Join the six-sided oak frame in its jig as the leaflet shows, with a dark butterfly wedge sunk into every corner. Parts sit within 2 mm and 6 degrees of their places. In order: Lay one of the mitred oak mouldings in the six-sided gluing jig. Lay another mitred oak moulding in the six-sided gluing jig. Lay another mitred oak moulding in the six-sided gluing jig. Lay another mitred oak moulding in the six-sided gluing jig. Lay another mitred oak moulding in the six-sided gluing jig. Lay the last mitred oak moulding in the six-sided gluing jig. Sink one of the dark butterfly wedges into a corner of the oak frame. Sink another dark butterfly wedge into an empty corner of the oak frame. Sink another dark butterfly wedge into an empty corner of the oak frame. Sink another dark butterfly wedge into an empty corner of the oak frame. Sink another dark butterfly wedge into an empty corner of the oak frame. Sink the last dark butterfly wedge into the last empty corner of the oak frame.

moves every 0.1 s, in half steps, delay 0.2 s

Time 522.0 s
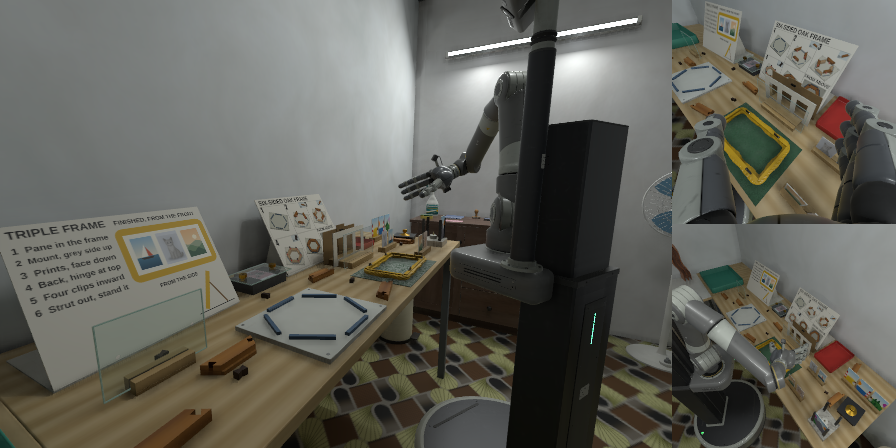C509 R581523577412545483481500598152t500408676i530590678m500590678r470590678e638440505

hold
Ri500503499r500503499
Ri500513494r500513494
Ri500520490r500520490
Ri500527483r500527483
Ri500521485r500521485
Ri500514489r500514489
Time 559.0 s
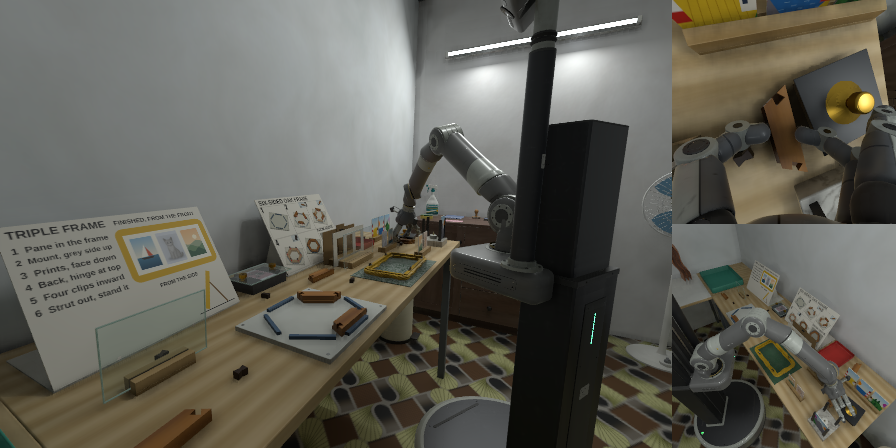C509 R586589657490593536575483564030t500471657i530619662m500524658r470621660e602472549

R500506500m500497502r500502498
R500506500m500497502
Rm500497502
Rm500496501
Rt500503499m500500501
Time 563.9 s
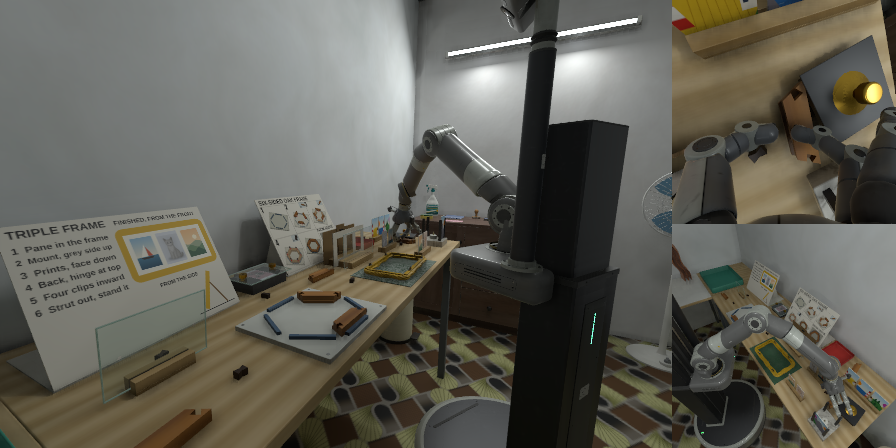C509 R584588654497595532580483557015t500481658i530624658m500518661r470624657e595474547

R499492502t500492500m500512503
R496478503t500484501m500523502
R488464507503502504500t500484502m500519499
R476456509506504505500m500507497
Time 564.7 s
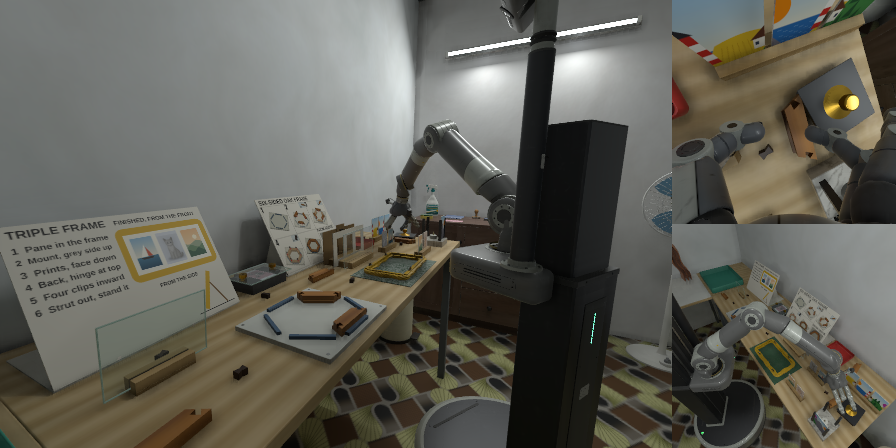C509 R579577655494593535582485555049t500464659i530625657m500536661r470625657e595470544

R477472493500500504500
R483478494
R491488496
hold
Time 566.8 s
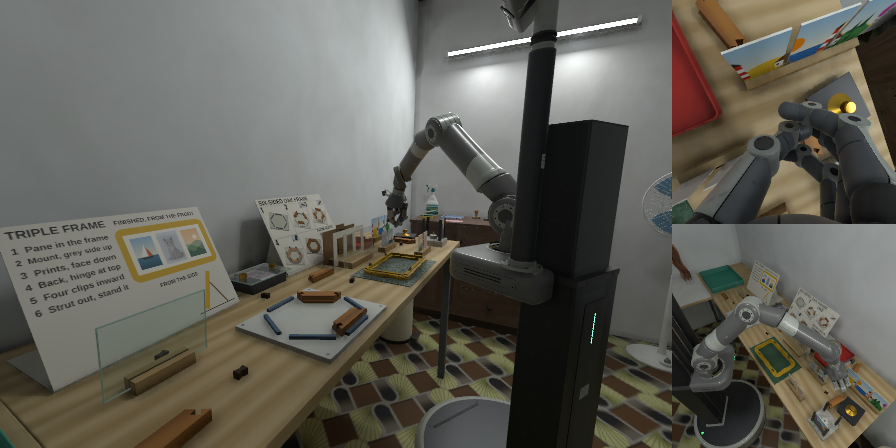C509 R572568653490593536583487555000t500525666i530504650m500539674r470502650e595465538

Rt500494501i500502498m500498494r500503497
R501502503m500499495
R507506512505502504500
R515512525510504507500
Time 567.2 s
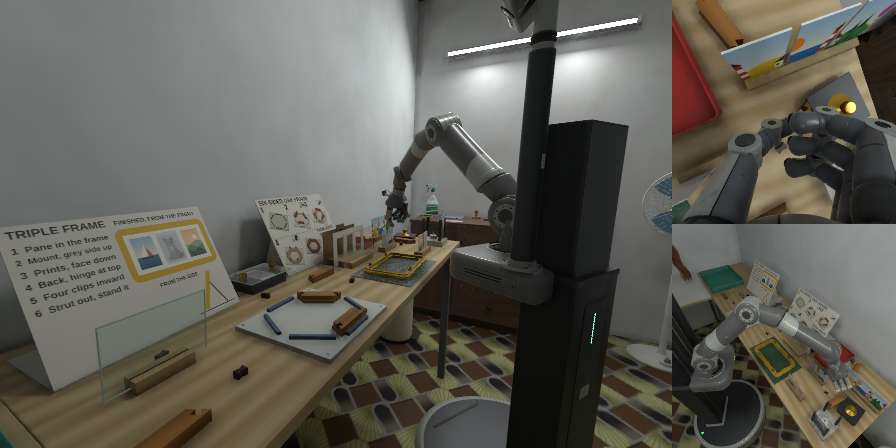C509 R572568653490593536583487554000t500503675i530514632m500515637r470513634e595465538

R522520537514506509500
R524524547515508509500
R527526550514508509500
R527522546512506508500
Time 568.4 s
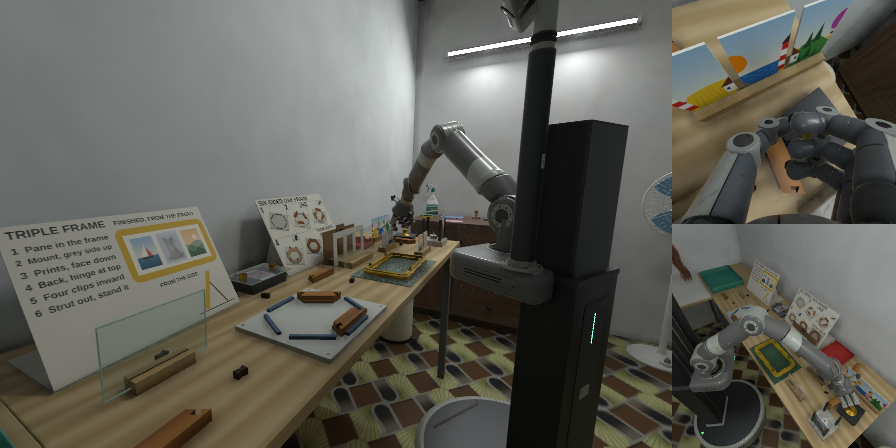C509 R581577670485584552589488545000t500500676i530514632m500514633r470514632e602470548

R491518472
R491518472
R494514480
R498512490
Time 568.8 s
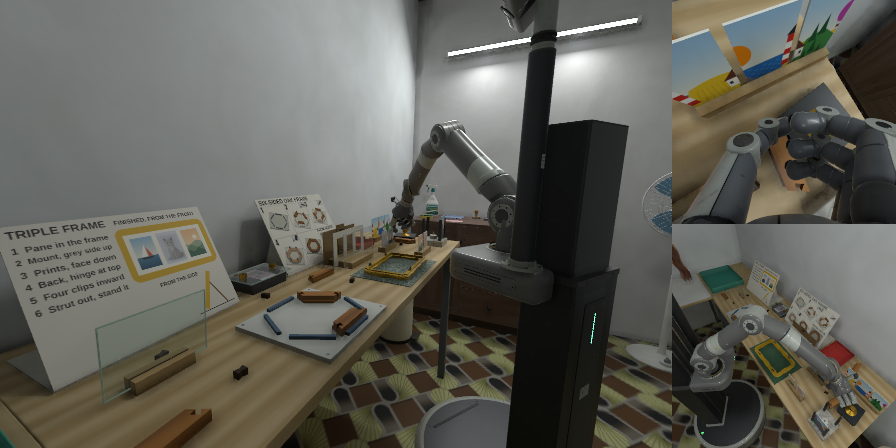C509 R580579667485584552589488545000t500500676i530514632m500514633r470514632e602469547

R499510497
R500512500
R500514500
R502512501
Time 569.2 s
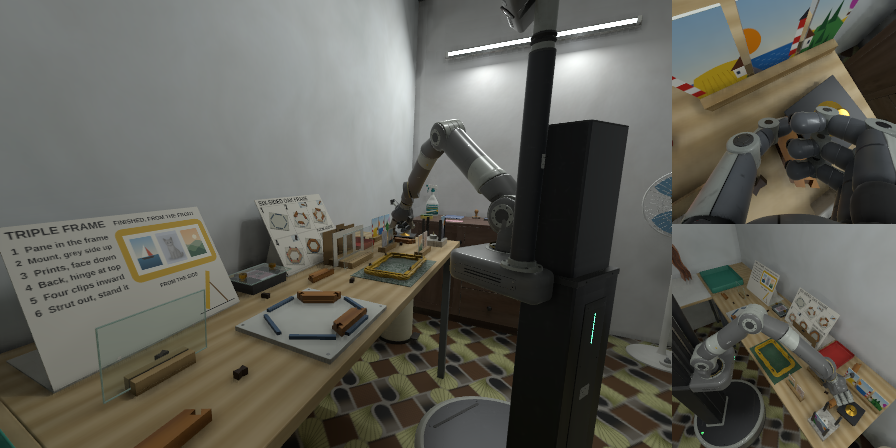C509 R579581664485584552589488545000t500500676i530514632m500514633r470514632e602469546

R503510499
hold
R498502499
hold
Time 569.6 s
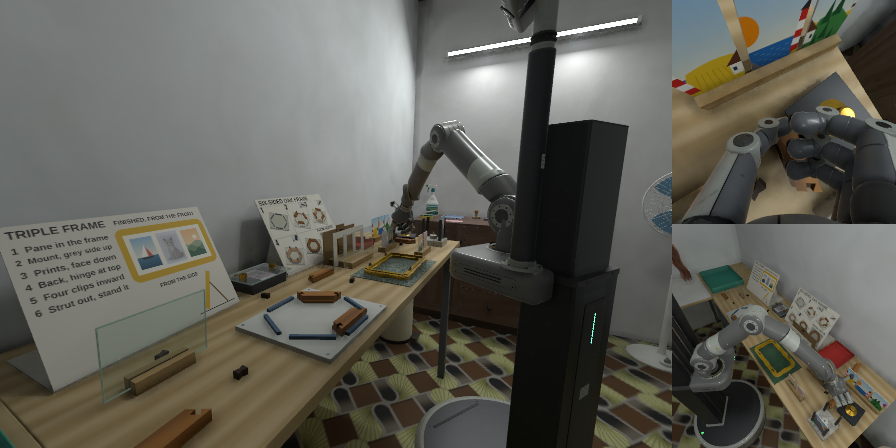C509 R580584664485584552589488545000t500500676i530514632m500514633r470514632e602470547

hold
hold
R499500497500496500500
R498500495500490500500
R499500493500488500500
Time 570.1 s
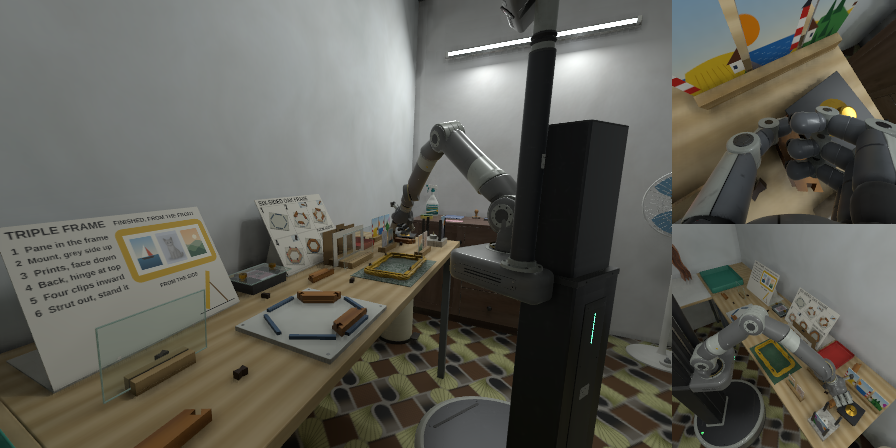C509 R579584664485584552588488545000t500501676i530514632m500514633r470514632e602470547

R500500491500486500500
R497500488500482500500t500499501
R497500488500480500500
R498502486499478502500
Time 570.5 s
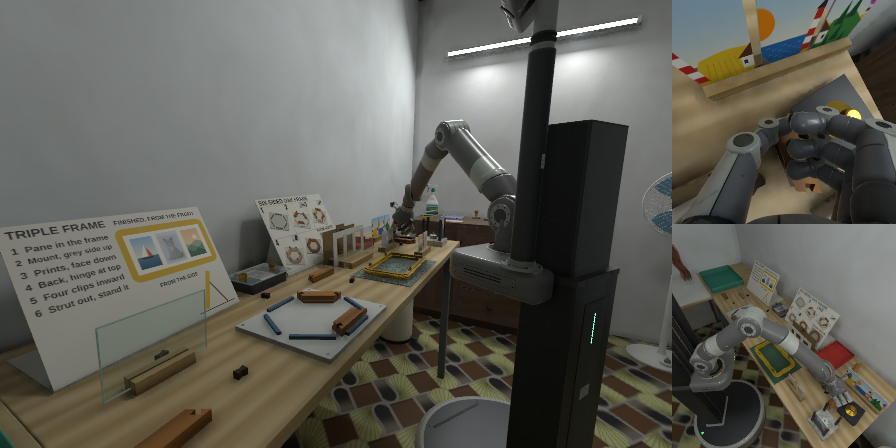C509 R579584662480584551583488554000t500501676i530514632m500514633r470514632e607469548

R499502484499478502500
R501500485498476499500t500498501
R499500484498474499500
R500502482500474500500
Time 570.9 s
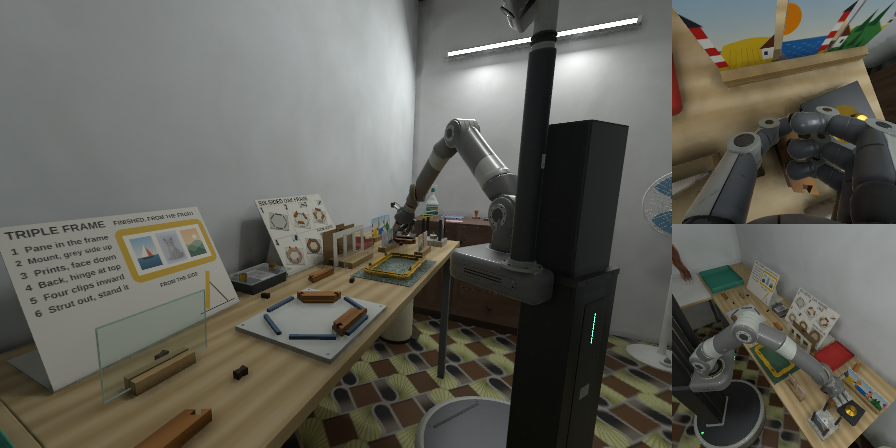C509 R578584658471584546572487569000t500501676i530514632m500514633r470514632e618467550

R502502481500472500500
R500502480498472499500t500498501
R500502482498474499500
R500502482498474499500
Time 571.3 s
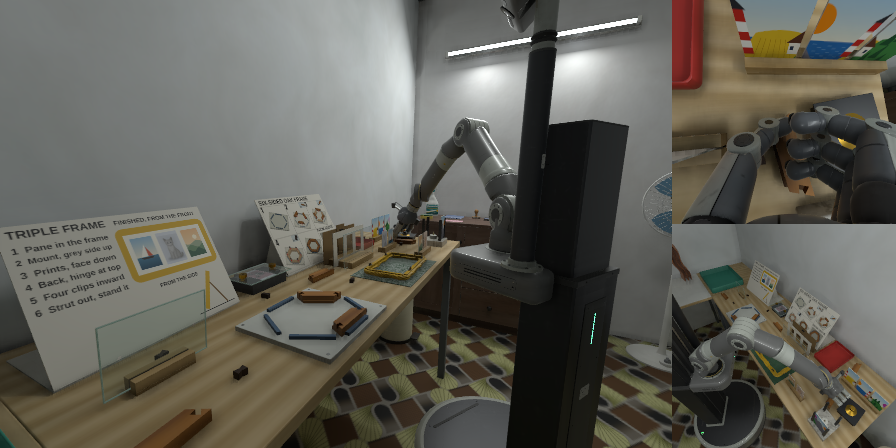C509 R578584655464584540558487580000t500501676i530514632m500514633r470514632e625467551

R502502481498474499500
R501502483499474497500
R503502484499476497500t500497501
R503502484499478497500
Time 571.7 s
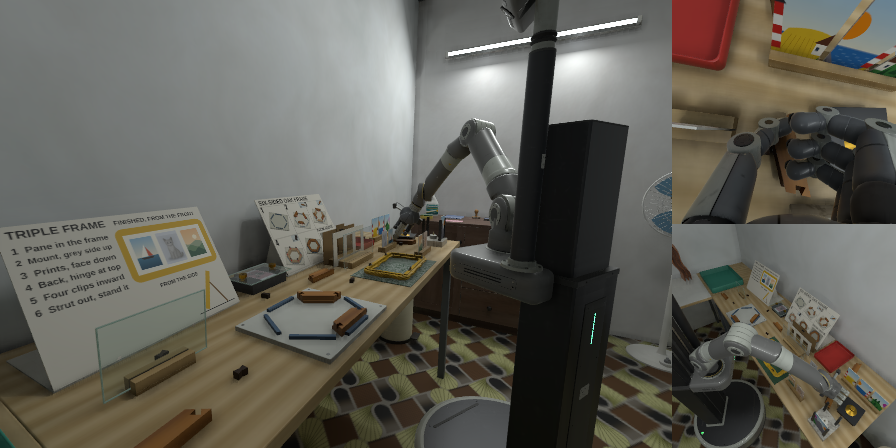C509 R578584650458585532541486590000t500501676i530514632m500514633r470514632e631467552

R505502485499480497500
R503500488499482497500
R502502490501484498500
R502502490501488498500
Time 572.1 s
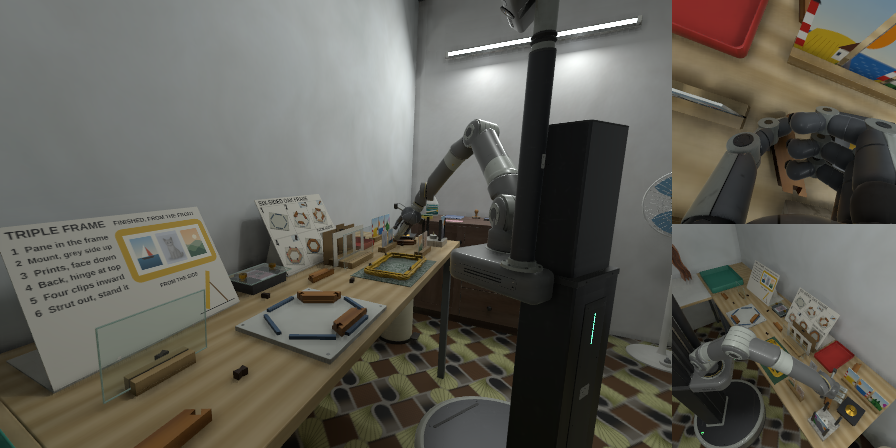C509 R579584647455586524523485596000t500500676i530514632m500514633r470514632e636468553

R502502490499490497500
hold
hold
R501484498
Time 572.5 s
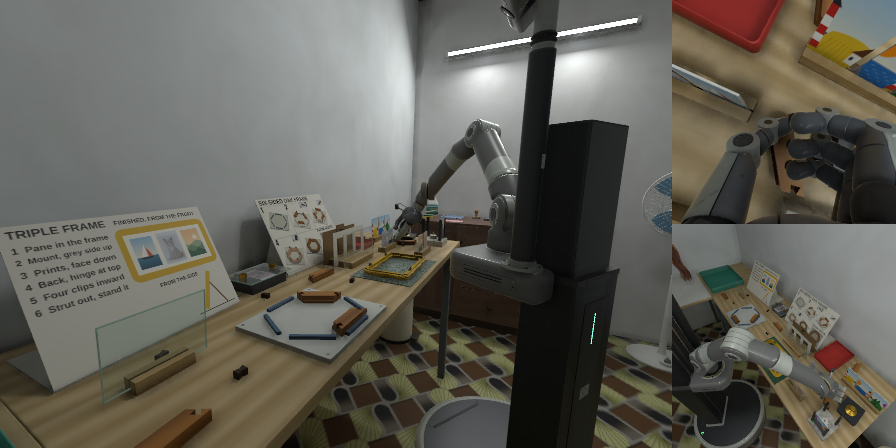C509 R579584645454586521516484597000t500500676i530514632m500514633r470514632e637468553

R501466498500504500500
R504452502497514501500t500501500
R506446505495528502500
R508444506488540503500
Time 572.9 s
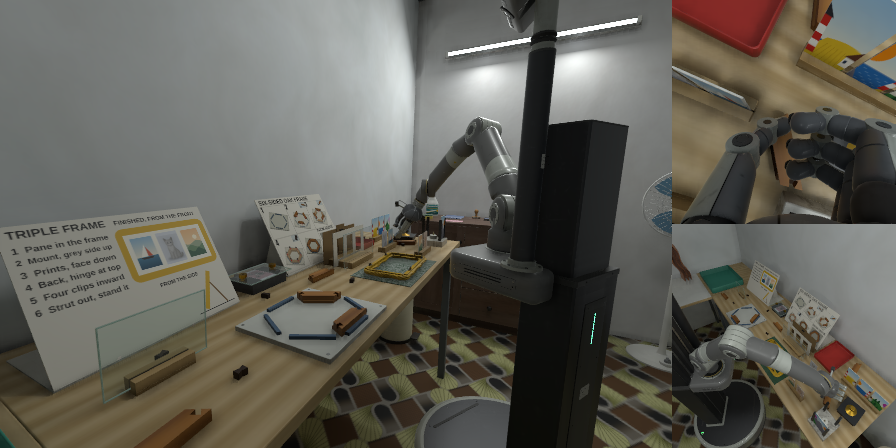C509 R579579645454586522518485597000t500498677i530514632m500514633r470514632e636467551

R507444503482546505500
R499436502478550510500
R491426500474550514500
R486412496477550516500
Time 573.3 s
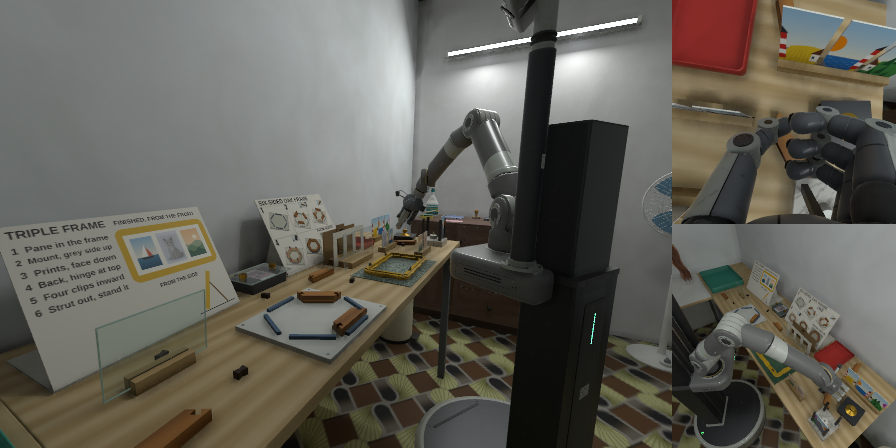C509 R581565646459587526553499585000t500500676i530514632m500514633r470514632e629459542

R487404494484552515500
R491398491490554511500
R497400492494554504500
R505408494496556498500
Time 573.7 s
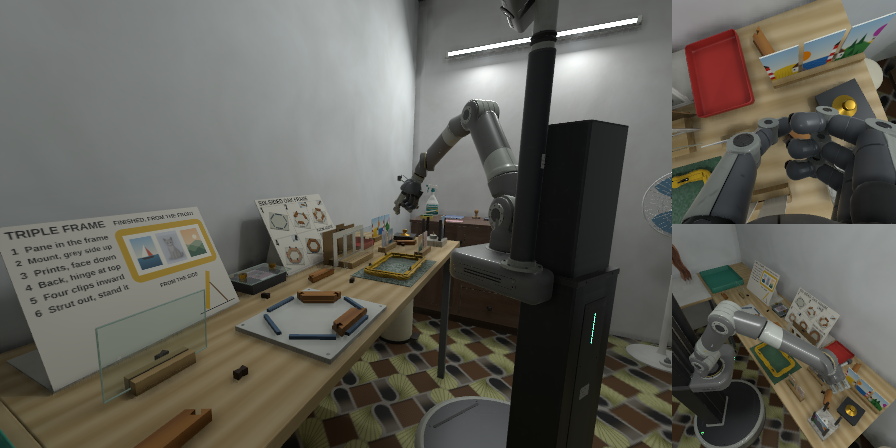C509 R579547645460587530578515561000t500500676i530514632m500514633r470514632e625454535

R507422494499560493500
R507446494496560489500
R504468495495560487500
R505500498493562486500
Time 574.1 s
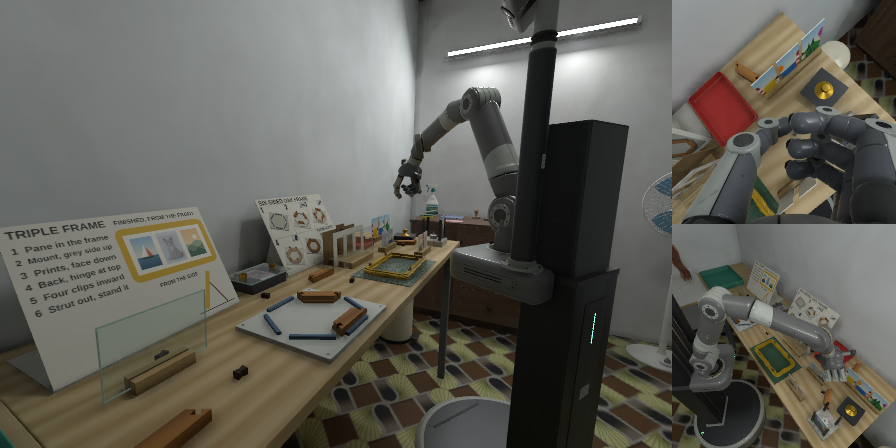C509 R580528644477588542596515522000t500500676i530514632m500514633r470514632e619447522

R504526495491562487500
R504556497487560490500
R501578498486560493500
R501594498486558496500
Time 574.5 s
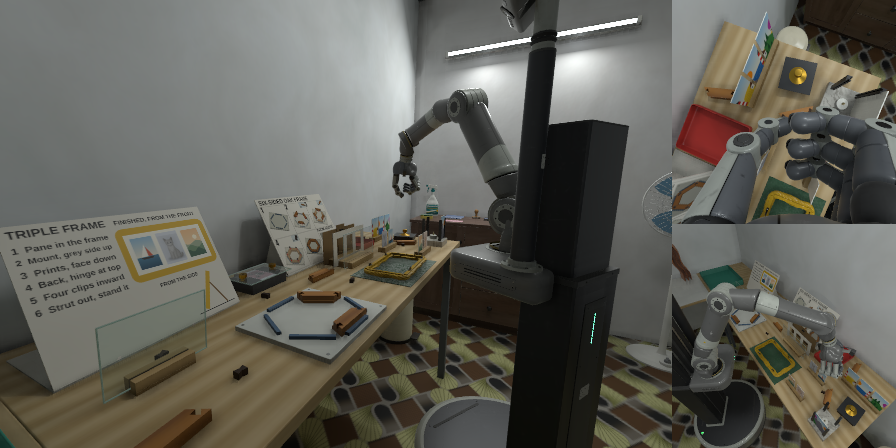C509 R582530642504591540597507475000t500500676i530514632m500514633r470514632e608448520

R502600496486556498500
R502596496487554500500
R501588498488550503500e471556553
R502570496489546506500
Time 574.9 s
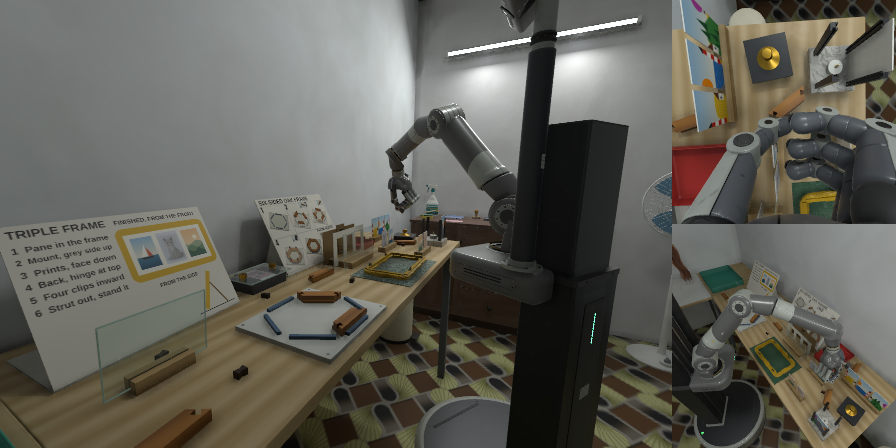C509 R582550641520595524577500436000t500500676i530514632m500514633r470514632e594459530

R503548499489544506500
R501526498490538507500
R500514500491530505500
R501504498493524506500
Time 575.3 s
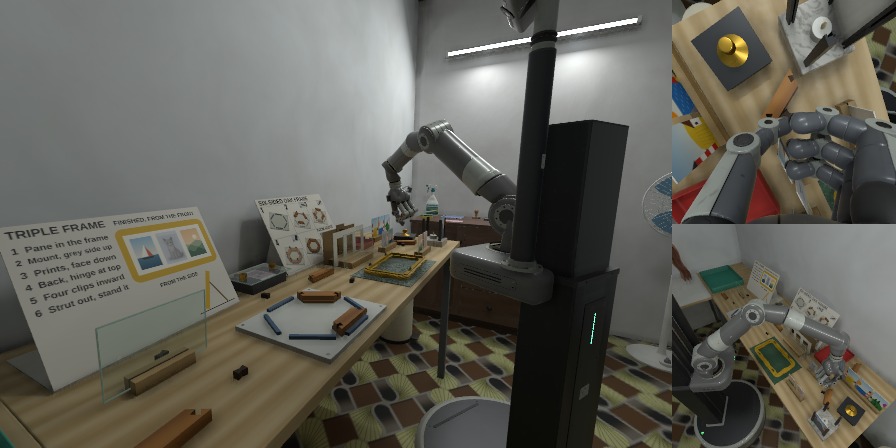C509 R583564640523597508549496413000t500500676i530514632m500514633r470514632e589471540

R498500499494518504500
hold
R500500500499502502500
hold
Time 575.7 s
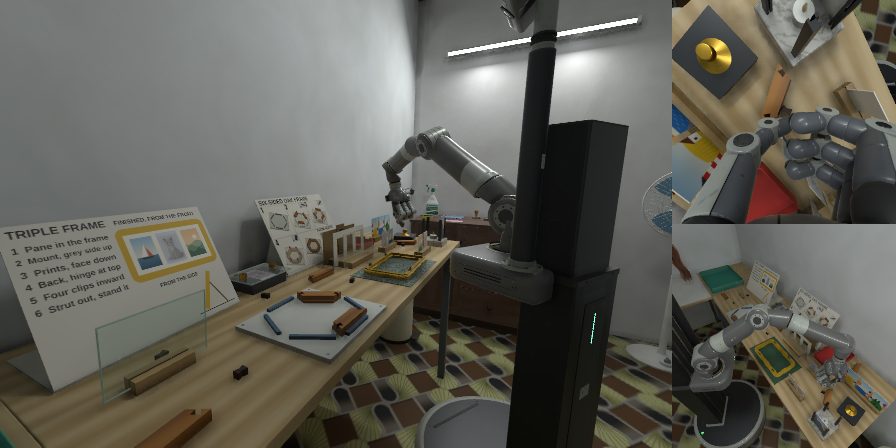C509 R582565640520598500534493406000t500500676i530514632m500514633r470514632e589476545

R500500500500500500500
R500500500r500500501
Rt500489504i500506513m500504511r500506514
Rt500467510i500536538m500522535r500536538
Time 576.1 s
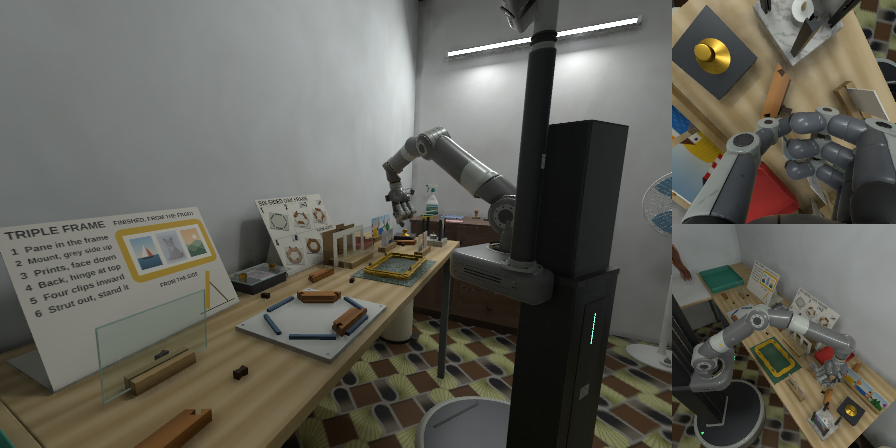C509 R582565640520598500534493406000t500500676i530514632m500514633r470514632e589476546

Rt500442508i500576540m500553545r500575539
Rt500424498i500588516m500563531r500588516
Rt500445494i500567491m500552509r500567491
Rt500466493i500533485r500535485
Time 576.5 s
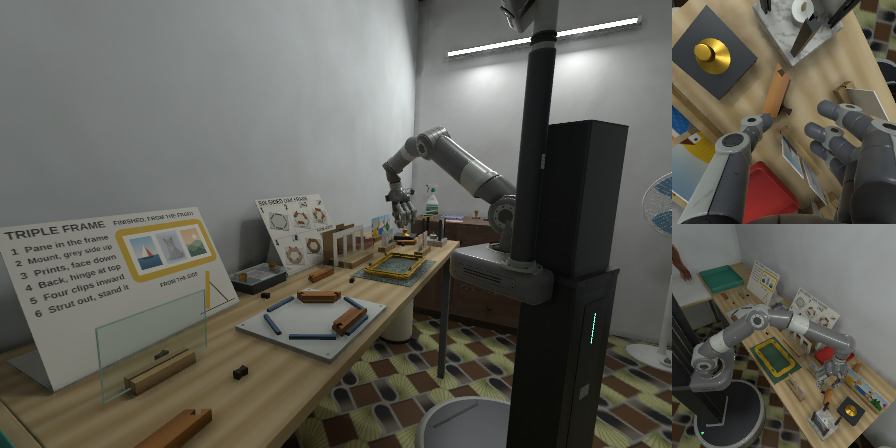C509 R583565640520598500534493406067t500461686i530569677m500551676r470568676e589476546

Rt500479492i500515490m500511498r500515490
Ri500511492r500510492
Rt500496497m500498500
Rt500499500i500502498m500495502r500503497
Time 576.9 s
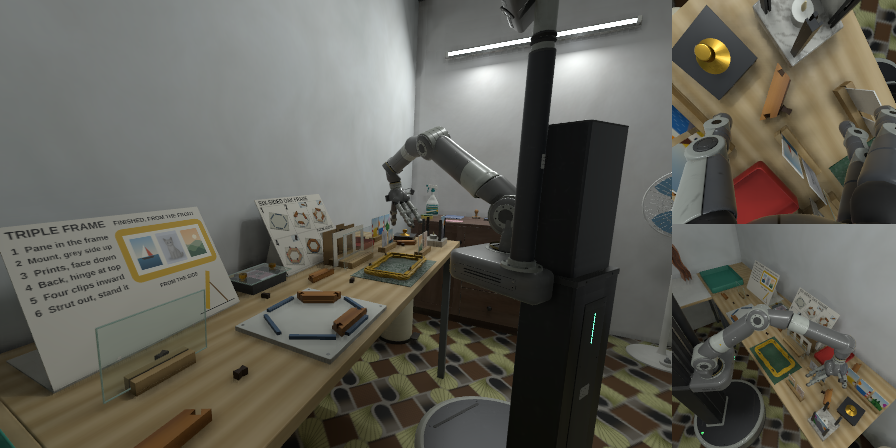C509 R582565640520598500534493406152t500413678i530619661m500590678r470619661e589476546

Rt500501499i500500499m500498500r500502499
Rt500502500i500501499m500496501r500501500
Rt500507502i500500499m500488503r500495504
Rt500499500i500504496m500499500r500499501
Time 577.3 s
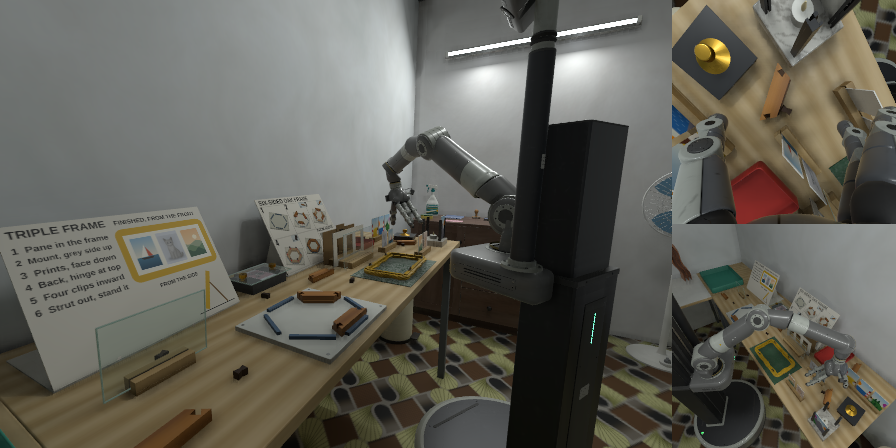C509 R582565640520598500534493406151t500411677i530620661m500586679r470625656e589476546

Rt500504501i500502498m500495501r500499501
Rt500503498i500506494m500501497r500505495
Rt500509498m500494498
Rt500509498m500493498r500503497
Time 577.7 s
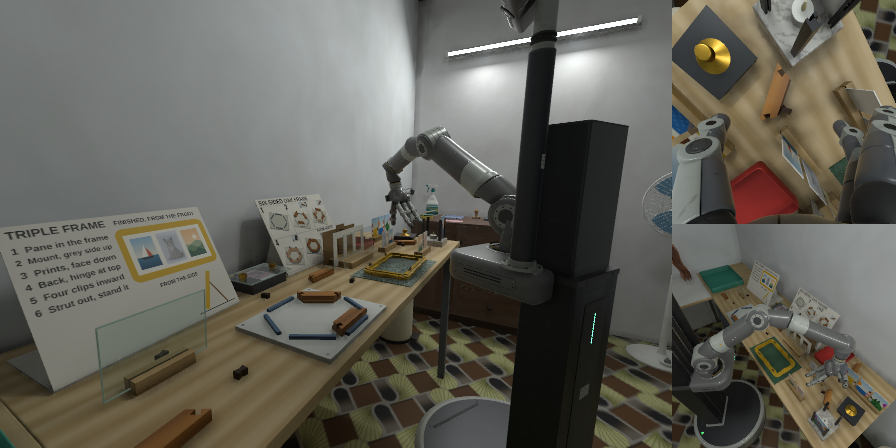C509 R583565640520598500534493406140t500415678i530618663m500579680r470622660e589476546

Rt500509499m500490499
Rt500508500m500489500
Rt500507500m500495500
Rt500507500m500495500
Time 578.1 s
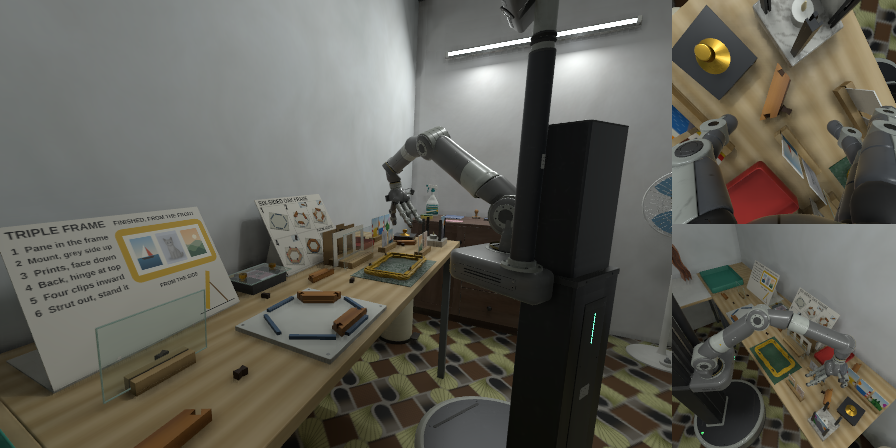C509 R583565640520598500534493406122t500425676i530619662m500570678r470620661e589476546

Rt500501500m500498500
Rt500501501i500504497m500489501r500502498
Rt500502500i500506495m500499500r500504496
Rt500504500r500504496
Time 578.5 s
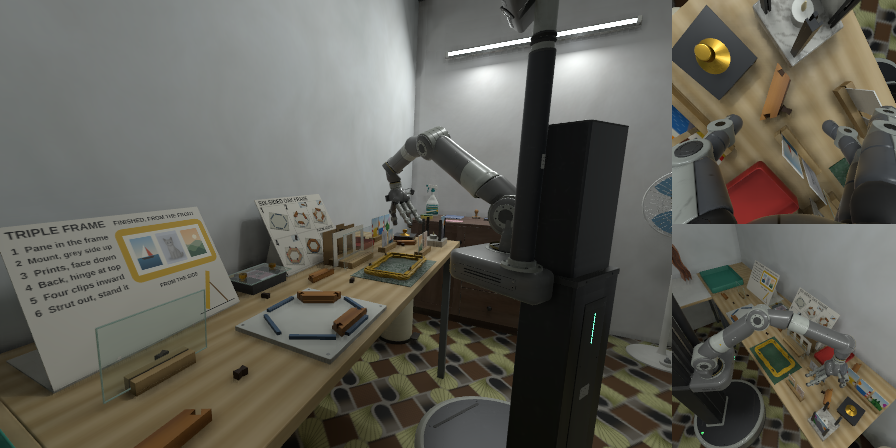C509 R583565640520598500534493406111t500430676i530619662m500564678r470621660e589476546

Rt500504500i500502498m500496500r500504497
Rt500502499i500501499m500498499r500505496
Rt500509500i500501499m500490500
Rt500512500m500488500
